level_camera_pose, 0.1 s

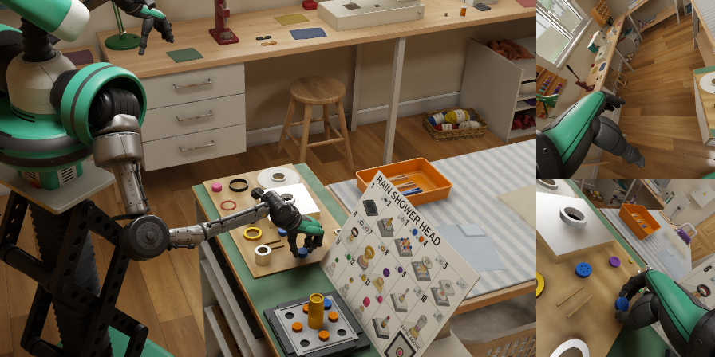R 89 1158 1397, -1 100 -1, 79 1 61, 24, tips 15 26 125, 24 66 126, 6 66 126, -10 40 66, -22 39 60. L -328 784 1881, 0 100 0, -61 0 -80, 96, tips 15 12 123, 21 -106 124, 4 -106 125, -13 -107 122, -28 -104 102. Base. Camera 1189, 0 56 83, 100 0 0
R522790599499600499579501561024t500500500i500500500m500500500r500500500l500500500 L418696720500600500439500420096t500500500i500500500m500500500r500500500l500500500 B500500500

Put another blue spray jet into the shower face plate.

R522790599499600499579501561010t500504499i500500499m500497499l501500499
